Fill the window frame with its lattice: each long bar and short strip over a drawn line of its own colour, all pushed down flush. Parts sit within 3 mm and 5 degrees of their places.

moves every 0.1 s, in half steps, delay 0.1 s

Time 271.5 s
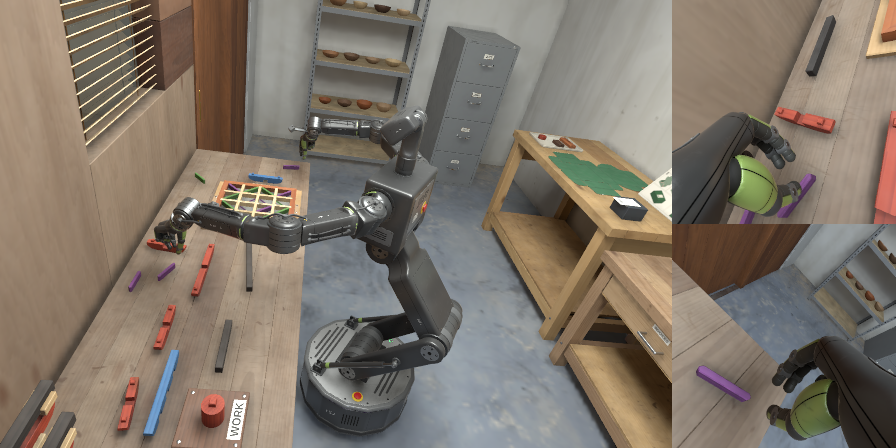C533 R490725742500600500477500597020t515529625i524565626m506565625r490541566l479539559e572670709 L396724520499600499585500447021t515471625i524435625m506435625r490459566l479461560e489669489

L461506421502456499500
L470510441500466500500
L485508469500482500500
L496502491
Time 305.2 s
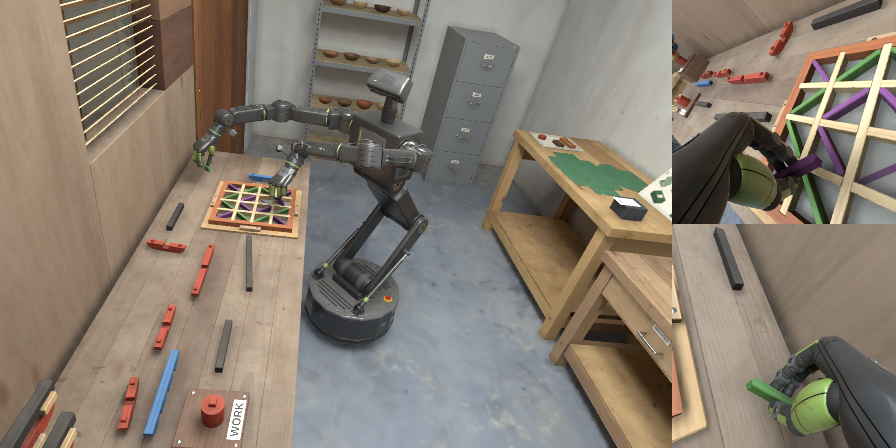C533 R393723678499600500429499430006t515535624i524556625m506557625r490541559l478541553e459676753 L468723632503600491564505577006t515465625i524444626m506443626r490458557l478459553e549659616

R595488468501498499500 L464508589496510498500e452562554
R568492477r499501499l500501499 L471518572496508498500e459568550
R533496489 L480528553497506500500e472560541
L490526531499504501500e485542525
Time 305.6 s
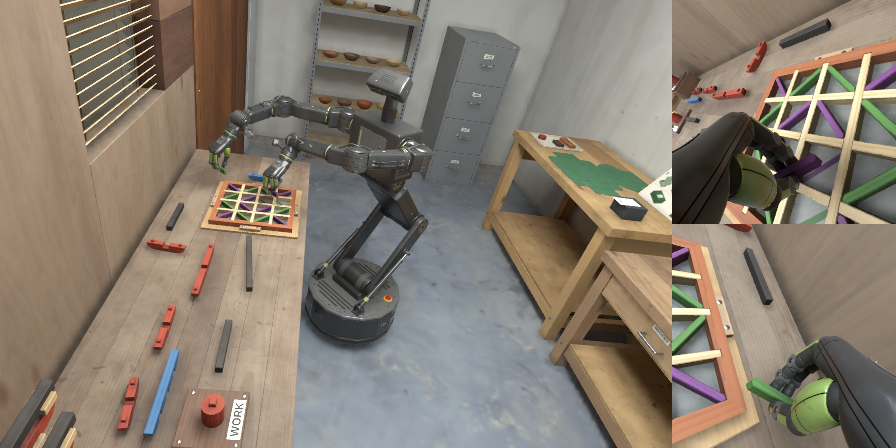C533 R404722674499600500429500430006t515535624i524556625m506557625r490542558l478541552e459674758 L462727645504599488568506573006t515465625i524444626m506443626r490458557l478459553e541672626

R506500500
L501496501
hold
hold
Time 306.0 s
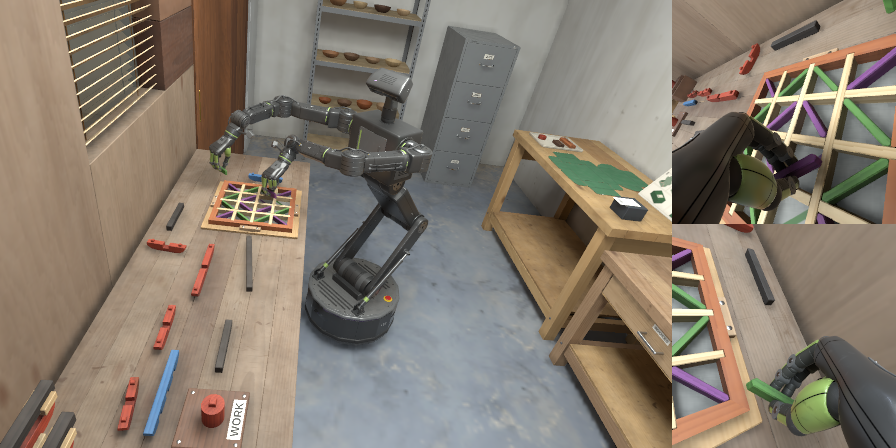C533 R404722674500600501429500429006t515535624i524556625m506557625r489542558l478542552e459674758 L461729647503599488568506573006t515465625i524444626m506443626r490458557l478459553e540675627

hold
hold
R500496500 L504496499
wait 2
R503498500
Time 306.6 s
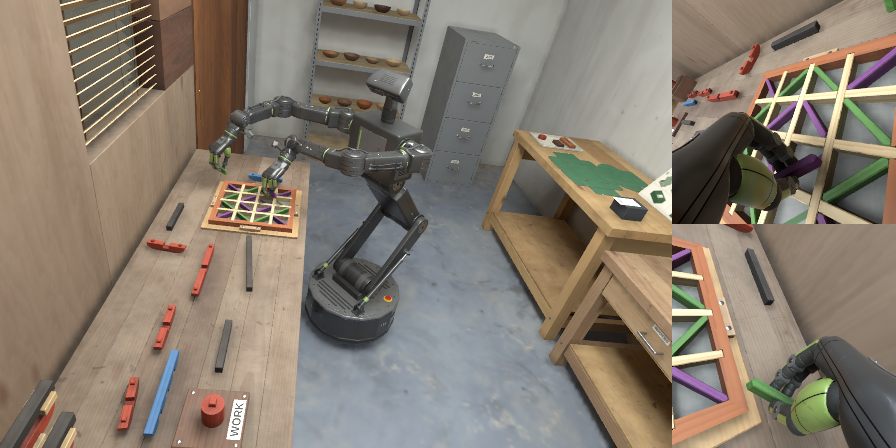C533 R404722674500600501429500429006t515535624i524556625m506557625r489542558l478542552e459674757 L461729647503599488568506573006t515465625i524444626m506443626r490458557l478459553e540674627

hold
L501498499
L496498493500496500500
L489500488499492501500e494514514
Re499502496 L488502487499492501500e492522518
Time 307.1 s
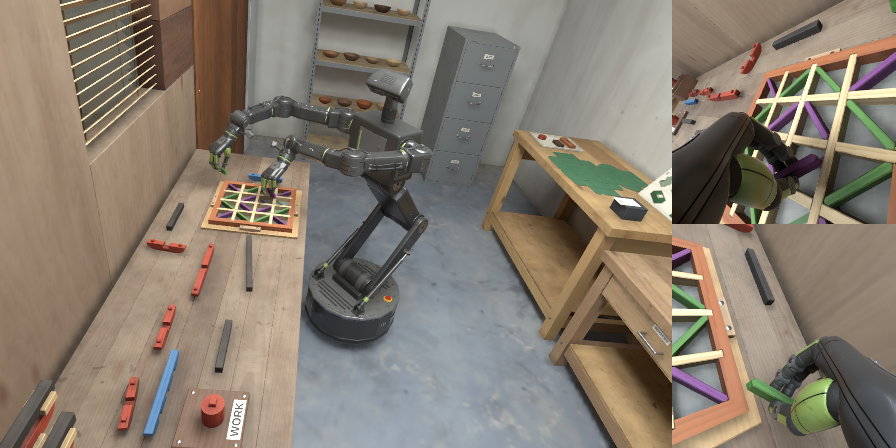C533 R404722674500600501429500429006t515535624i524556625m506557625r489542558l478542552e459674757 L460729645503599488566507575006t515465625i524444626m506443626r490458557l478459553e540675628

L489502488499492501500e492518515
Re500504500 L493500493e497510511
hold
L503494500
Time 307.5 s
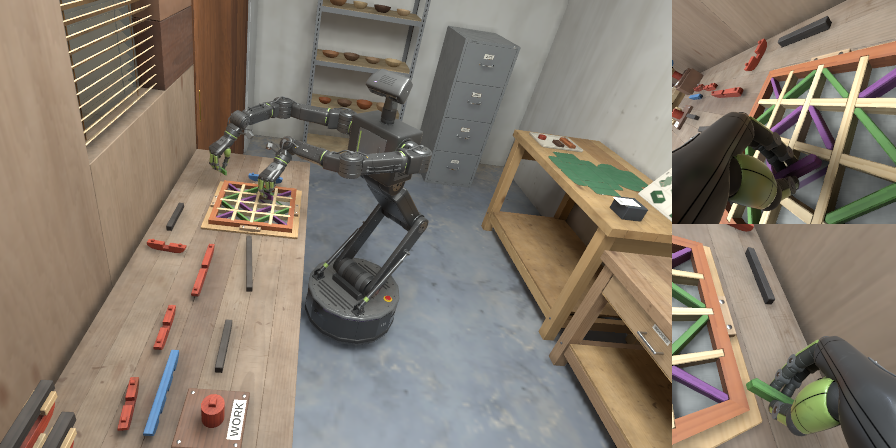C533 R404722674500600500429500429006t515535624i524556625m506557625r489542558l478542552e459675757 L458730644503599487564508577006t515465625i524444626m506443626r490458557l478459553e539678630

R504500499500500500500
R503496500
hold
L503498500
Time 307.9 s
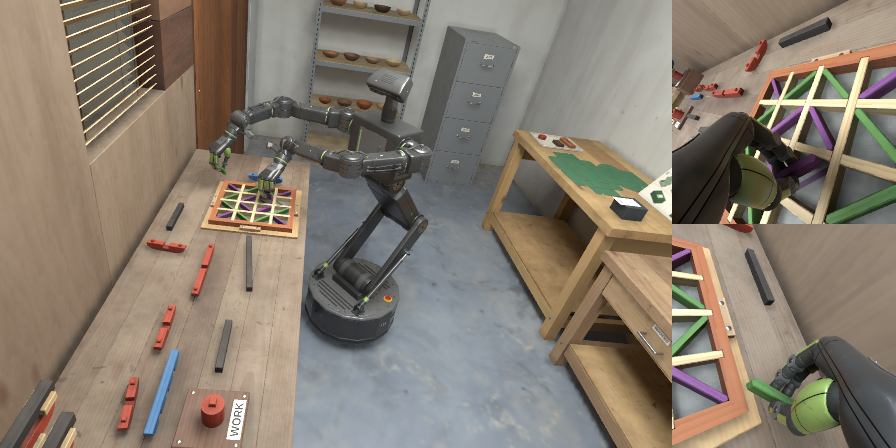C533 R404722674500600500429500429006t515535624i524556625m506557625r489542558l478542552e459675758 L458730644503599487564508577006t515465625i524444626m506443626r490458557l478459553e539678630

L503504500
L503508500499500499500e495518510
L503512500e495524510
Re500496497 L501510504e498522510
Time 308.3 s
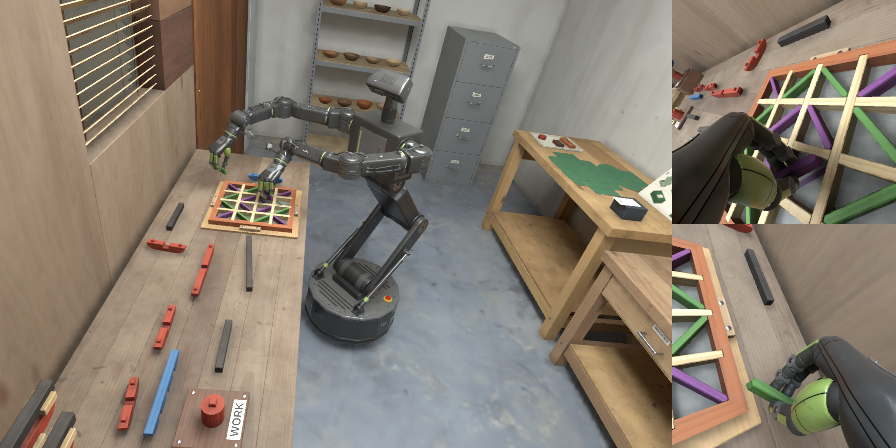C533 R404722674500600500429500429006t515535624i524556625m506557625r489542558l478542552e459676758 L458733644504599487564508577006t515465625i524444626m506443626r490458557l478459553e539681630

L497504505
L497504505
L501510501
L504510499503500503500
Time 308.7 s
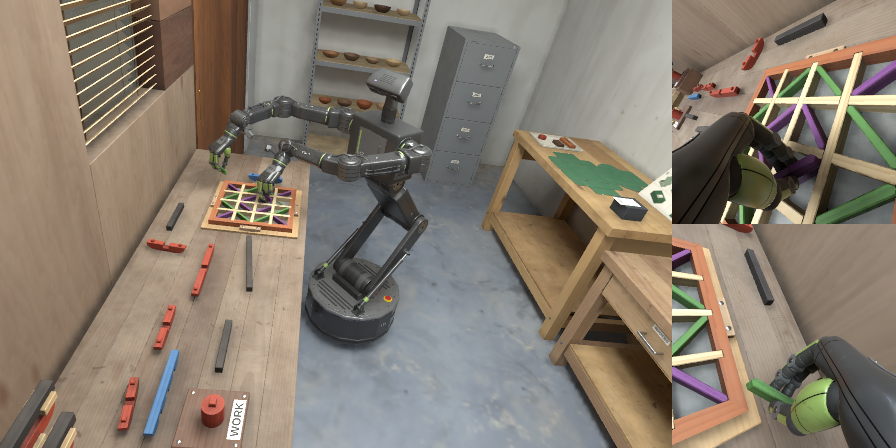C533 R404722674500600500429500429006t515535624i524556625m506557625r489542558l478542552e459674758 L457734644504599487564508577006t514465624i524444626m506443626r490458557l478459553e538683632

L506512497505500506500
L507514496508500509500
L507516496511500512500
L507512496508500509500
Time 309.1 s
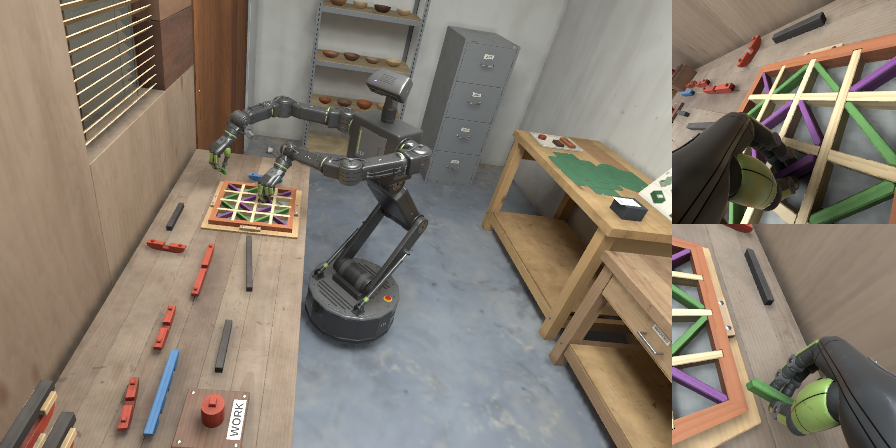C533 R404722674500600500429500429006t515535624i524556625m506557625r489542558l478542552e459674758 L457738644498600492563507577006t514464624i524444626m506443626r490458557l478459553e541686627

L506506497504500504500t503491497i499506497
hold
hold
hold
Lt501495499i499503499m500502499
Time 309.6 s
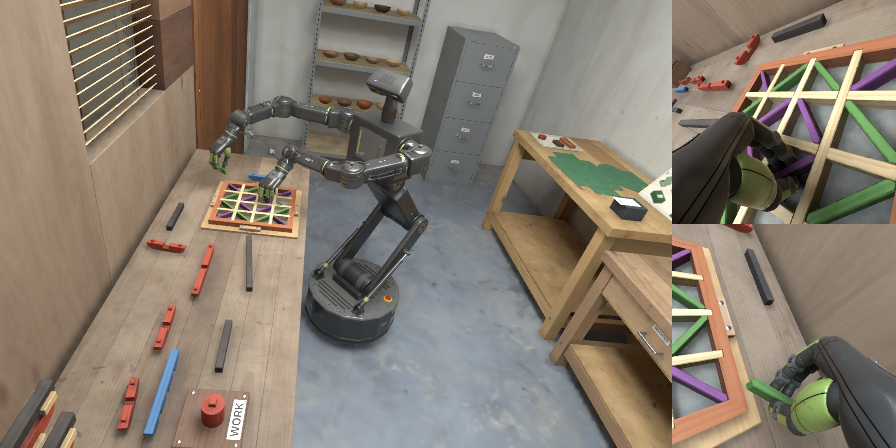C533 R404722674500600500429500429006t515535624i524556625m506557625r489542558l478542552e459674758 L458738644496600494563507577008t514466625i524443626m507443625r490458557l478459553e541687626

Lt500499500i500500501m500499500
Lt500502500i500498500m500498500
Lt500504500i500496500m500495500
Lt500505500i500495500m500495500
Rt501507498i500498499m500497498 Lt500502500i500496500
Lt500501500m500495501
Lm500494502
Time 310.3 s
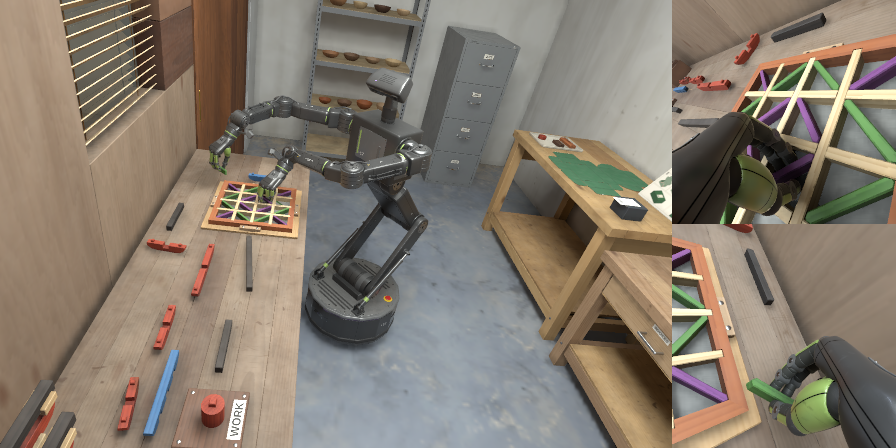C533 R404722674500600500429500429006t515535624i524557625m506557624r489542558l478542552e459674757 L458739644496600494563507577015t514469625i524439626m507441624r490458557l478459553e541687626

L502498496m500493502
hold
L502494496m500493502
L502488496m500492502
L502478496
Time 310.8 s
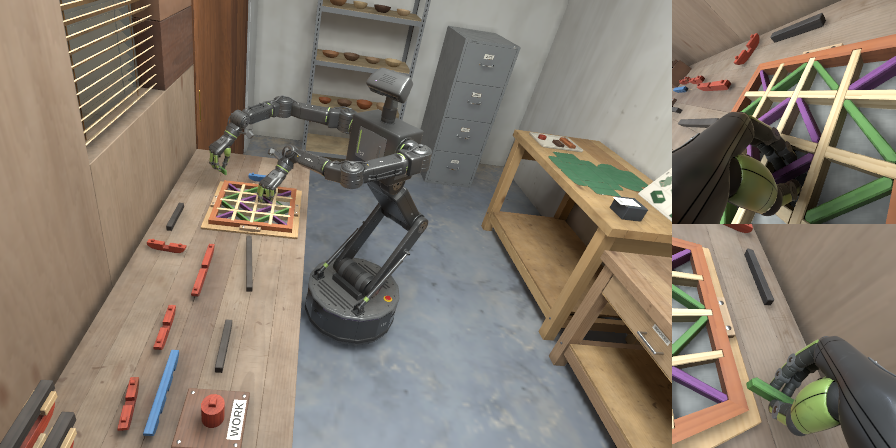C533 R404722674500600500429500429006t515535624i524557625m506557624r489542558l478542552e459674757 L458737644496600494563507577017t514470625i524438626m506436626r490458557l478459553e541686626

L502470496m500494501
L502458493i500499500m500500499r500500502l500500502
L504444483501500499500m500504499l500500503
L505444458r500503504l500501503e507466481
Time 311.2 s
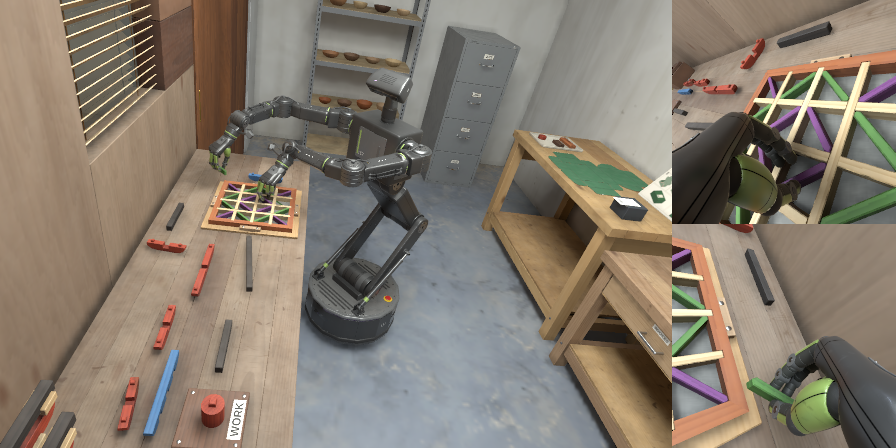C533 R404722674500600500429500429006t515535624i524557625m506557624r489542558l478542552e459674757 L458728641497600494563506577018t515470625i524438626m506435626r490458559l478459555e542682625

L503454422503500497500r500503504l500500503
R523498493 L503470395506500497500m500501500l500500502
R556498479501500501500 L502484380506500497500r500500502l500500502
R588498469503498503500 L503492384504502496500r500500502
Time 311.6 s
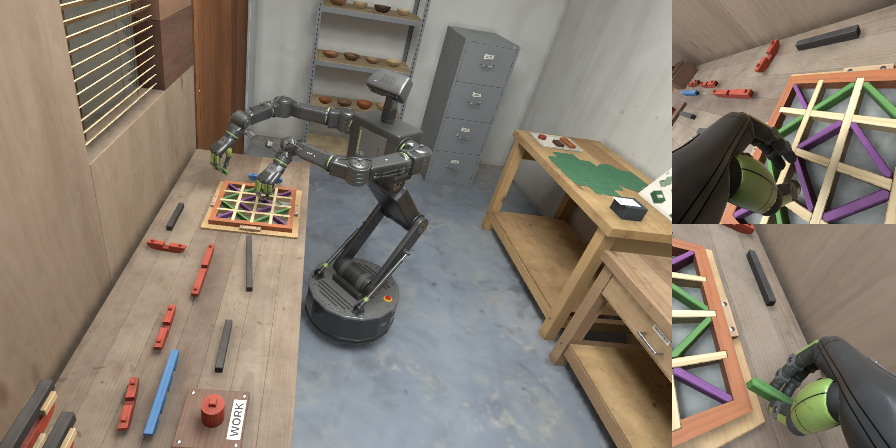C533 R409722672500600501429500429006t515535624i524557625m506557624r489542558l478542552e460675758 L458723622499600497563503577018t514470625i524437626m506437626r490461563l478460557e547678616

R608498465503498503500 L505494404503502497500
R617498462503500503500e499492493 L505494437501500499500r500499502l501501502
R620498463503500503500e497486479 L504496472
R620498460505498503500e495492467
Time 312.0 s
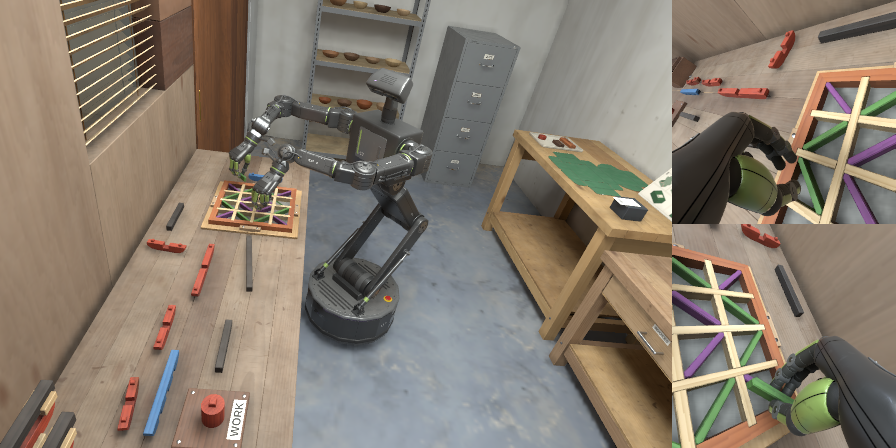C533 R436722664496600503430499429006t515535624i524557625m506557624r489542558l478542552e460673758 L458722607501600499564500577018t514470625i524437626m506437626r490460566l479461560e550678612

R620500460e494496454
R618500458504498502500e495494443
R617500460503498503500e496494436
R615502461503498503500e500498425
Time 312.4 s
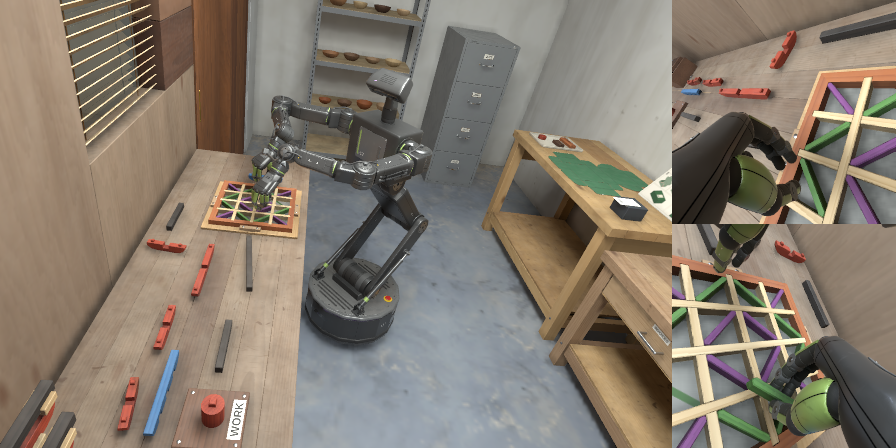C533 R458723656494600505431500428006t515535624i524557625m506557624r489542558l478542552e458672746 L458722607501600499564500577018t514470625i524437626m506437626r490460566l479461560e550678612

R608506465503500503500e503500422
R589518471504500502500e505506428
R565532479e507514442
R540530488
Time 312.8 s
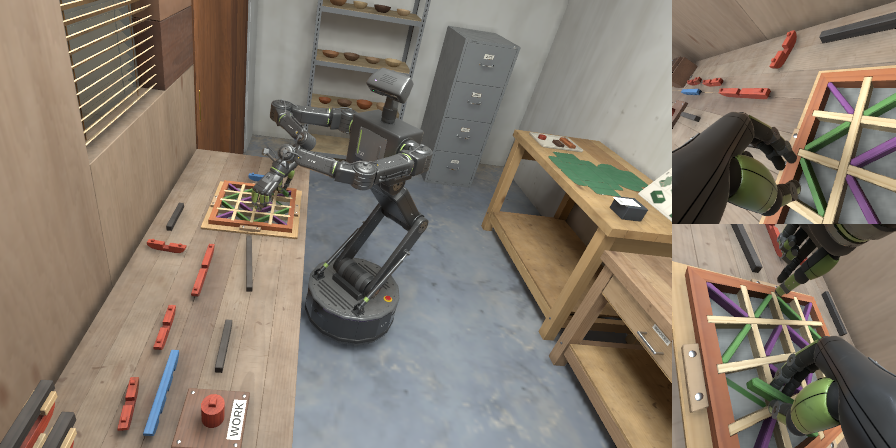C533 R476727650493599507431500428006t515535624i524557625m506557624r489542558l478542552e459673731 L458722607501600499564500577018t514470625i524437626m506437626r490460566l479461560e550678612

hold
R503500500
hold
L503498500
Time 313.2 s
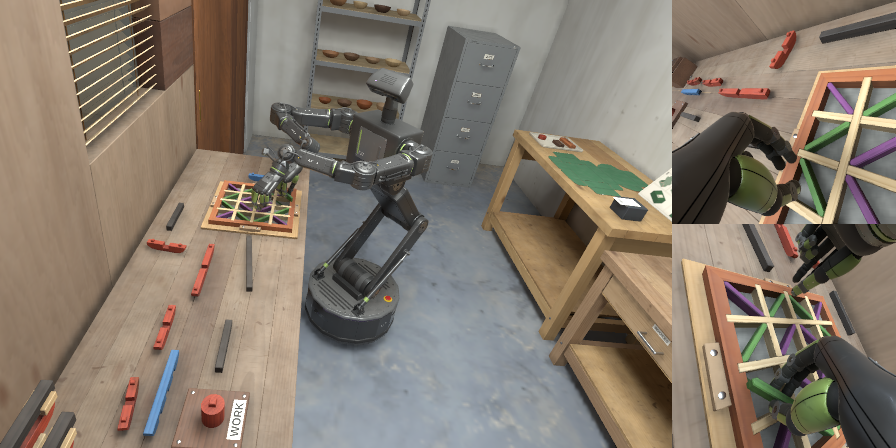C533 R478729649493599507431500428006t515535624i524557625m506557624r489542558l478542552e460674730 L458722607501600499564500577018t514470625i524437626m506437626r490460566l479461560e550678612

hold
R501498499
R497500494
R493502490
R491502487501502499500
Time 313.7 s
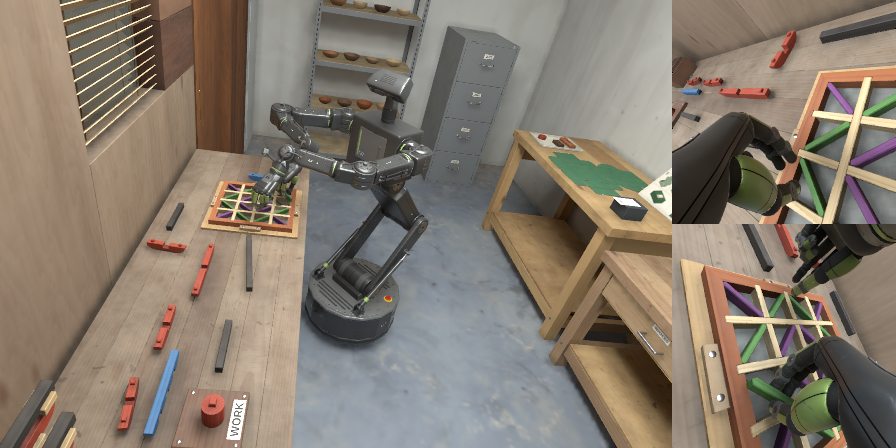C533 R477730648493599507431501428006t515535624i524557625m506557624r489542558l478542552e460674729 L458722607501600499564500577018t514470625i524437626m506437626r490460566l479461560e550678612

R492502488
R495504491
R499506496
R501508499500502500500
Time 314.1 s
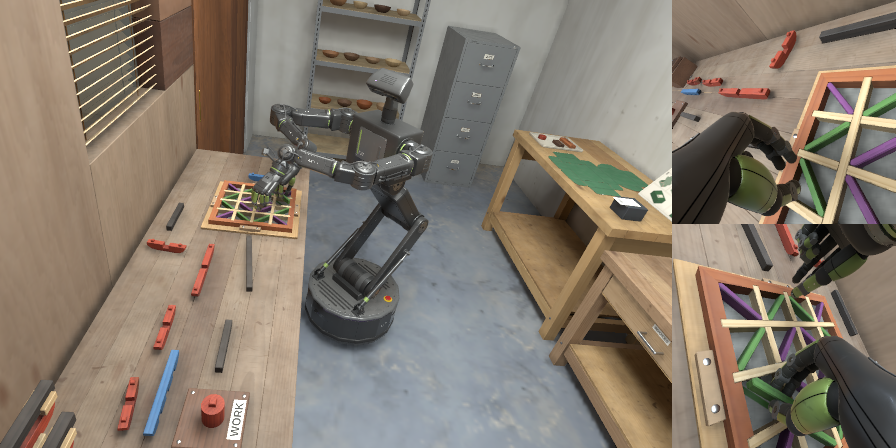C533 R475731646494599508430502428006t515535624i524557625m506557624r489542558l478542552e460675728 L458722607501600499564500577018t514470625i524437626m506437626r490460566l479461560e550678612

R504508499
R506508497
R509506495
R507506496
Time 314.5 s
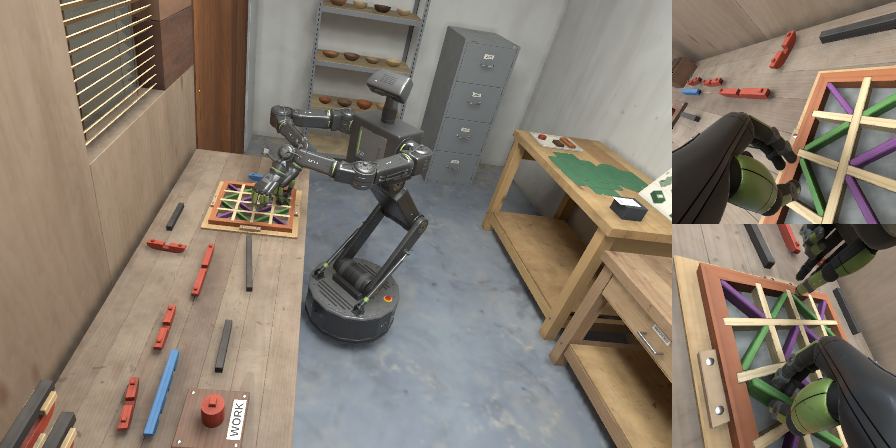C533 R476733645494599508430502429006t515535624i524557625m506557624r489542558l478542552e460676727 L458722607501600499564500577018t514470625i524437626m506437626r490460566l479461560e550678612

R504508499
R501512501496498496500
R498514504493500493500
R498514504489500491500t503507498m500497499
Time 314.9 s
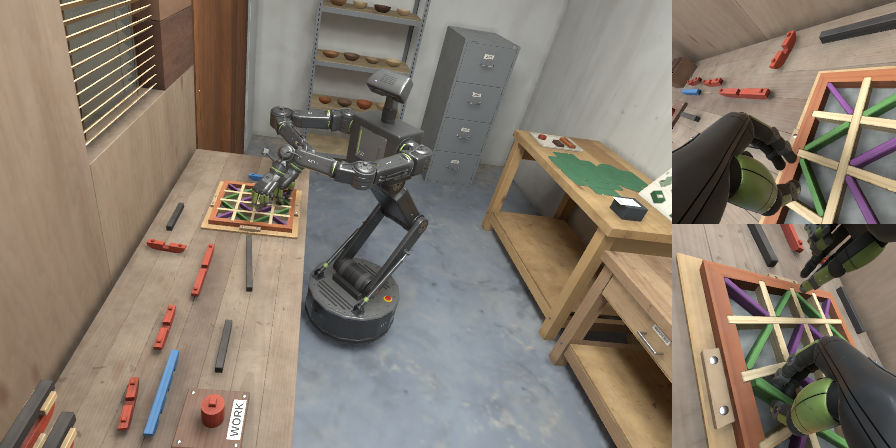C533 R476736646497600506430502429006t515535624i524557625m506557624r489542558l478542552e460678729 L458722607501600499564500577018t514470625i524437626m506437626r490460566l479461560e550678612

R500516503489500491500
R500510503493500493500
hold
hold
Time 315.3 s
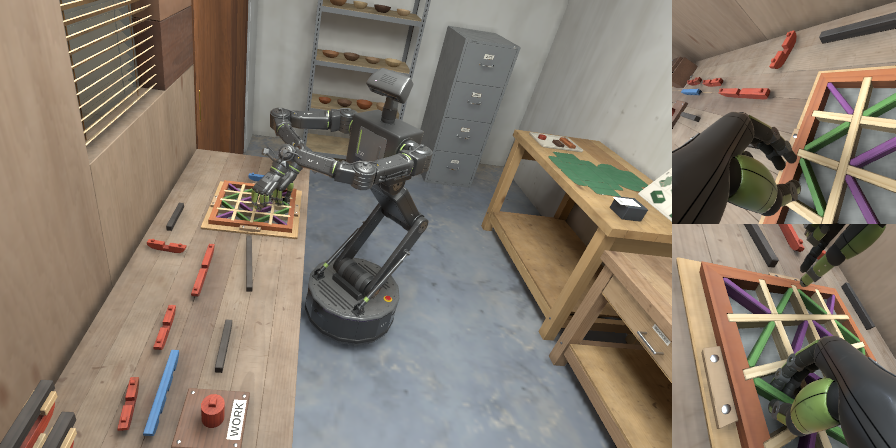C533 R476738646502600500430502428006t516535624i524557625m507557624r489542558l478542552e459681733 L458722607501600499564500577018t514470625i524437626m506437626r490460566l479461560e550678612

Rt501505499m499498500 L538492479t501505500i500495500m500495500e529494466
Rt500502500i500499500m500499500 L574486460t501514500i500485500m500485500e567494431
R503494500t500499500i500501500m500501500e500490497 L601482445501500501500e588496418
R501486501t500497500i500504500m500504500 L614484441t500509500e603496421
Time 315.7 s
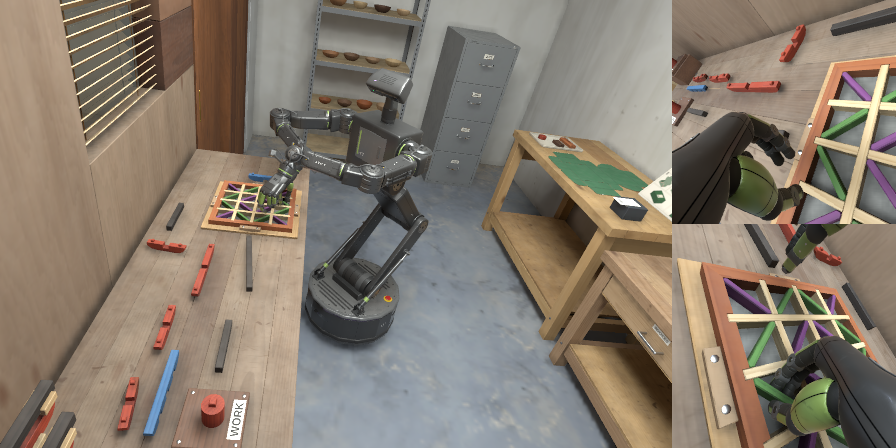C533 R476737646502600501430502428008t515534625i524558625m507558625r489542558l478542552e459680733 L474720599500600499564501577044t515482625i524424626m506423626r490460566l479461560e562677601

R500474500 L615480440
R501466501t500498500m500503500 L616482441
R496452504500498500500i500502500m500502500r500500502l501498502 L616480441
R485442511501496501500t500499500i500502500r500500504l500499503 L612482442
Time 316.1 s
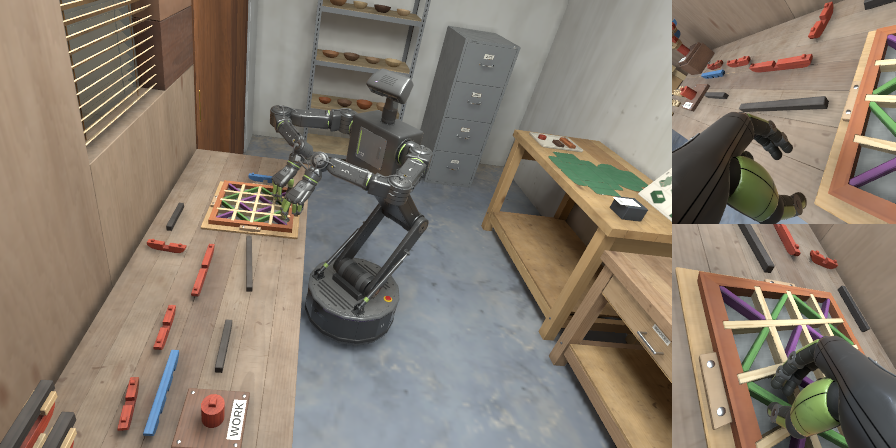C533 R475729646502600501431502428014t515532624i524561625m507561625r490542559l478540553e459677734 L499716586500600499564500577047t515484625i524422626m506422626r490460566l479461560e586677587

R463438525500488503500m500501500r500499503l500500504 L592486453e593494475
R440442538499480501500r500500502l500500503 L564490467
R421450550499474501500m500501501r500500502 L532492485500500500500
R412462558499472501500t500494500i499506500m500507501l500500502
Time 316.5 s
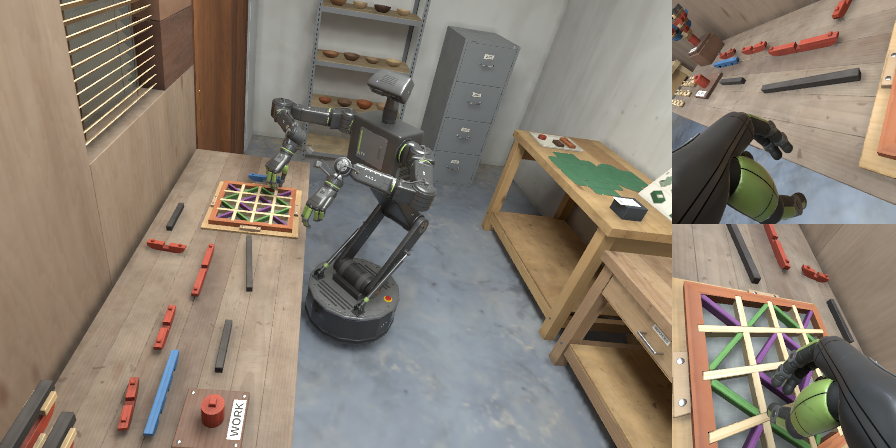C533 R464719653501600501440501420016t515531624i524562625m507562625r490542562l478540557e458672747 L510715580500600500564500577047t515484625i524422626m506422626r490460566l479461560e601676584

R421470552499474501500t500485500i499515500m500516500r500500502e507496574
R437476541499480501500t500486500i500514500m500514500r500500502e508492554
R465484521499488501500
R491494508r500500501l501499501
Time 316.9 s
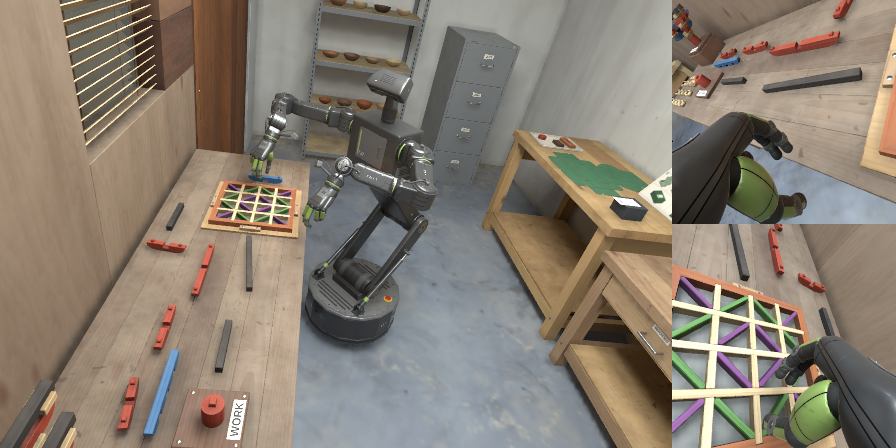C533 R450714661500600500453500412045t515517624i524577625m507578625r490542564l478541558e460671760 L510715580500600500564500577047t515484625i524422626m506422626r490460566l479461560e601677584

R501496501r500499501
hold
Rr500499501l501499501
hold
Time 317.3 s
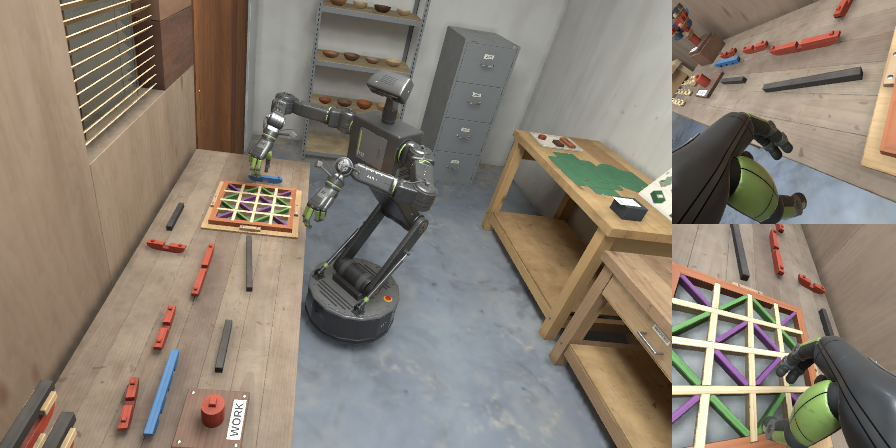C533 R450714662500600500453500412047t515516624i524578625m507578625r490540566l479539560e460671760 L510715580500600500564500577047t515484625i524422626m506422626r490460566l479461560e601677584

hold
R503500503 L501500501
hold
R501498501
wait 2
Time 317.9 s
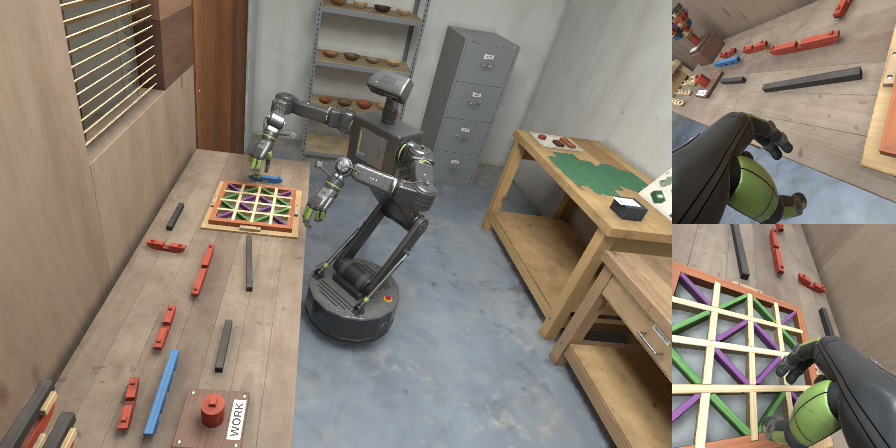C533 R450715662500600500453500412047t515516624i524578625m507578625r490540566l479539560e460671760 L510715580500600500564500577047t515484625i524422626m506422626r490460566l479461560e601677584

hold
hold
hold
hold
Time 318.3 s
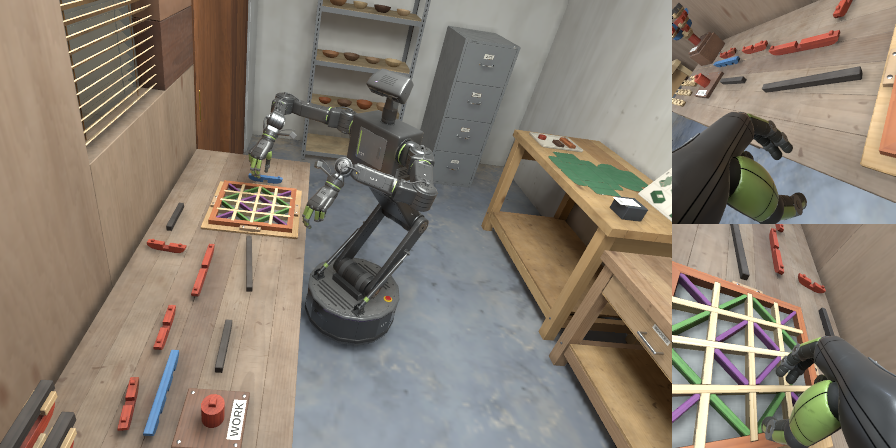C533 R450715662500600500453500412047t515516624i524578625m507578625r490540566l479539560e460671760 L510715580500600500564500577047t515484625i524422626m506422626r490460566l479461560e601677584

hold
hold
hold
hold
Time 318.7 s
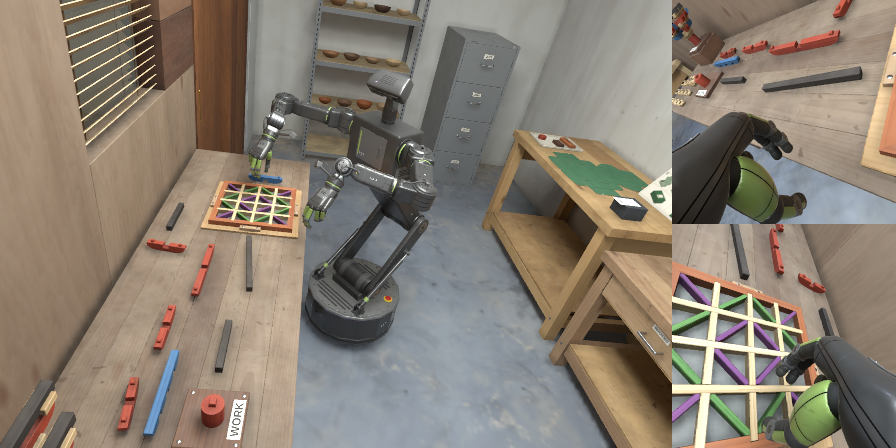C533 R450715662500600500453500412047t515516624i524578625m507578625r490540566l479539560e460671760 L510715580500600500564500577047t515484625i524422626m506422626r490460566l479461560e601677584

done
